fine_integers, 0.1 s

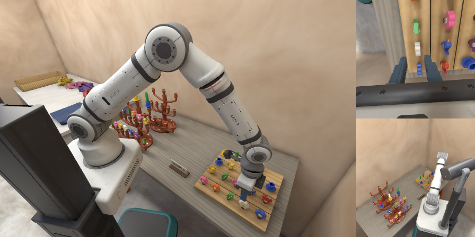R 35 -563 103, 0 0 -100, 88 -48 0, 33. Base. Camera -350 -426 667, 83 20 -53, 19 -98 -8
3515,-56267,10321,26987,16016,-55,3261,0,0,0

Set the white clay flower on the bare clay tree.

3781,-56703,6903,26989,16012,-55,3261,-2,0,0
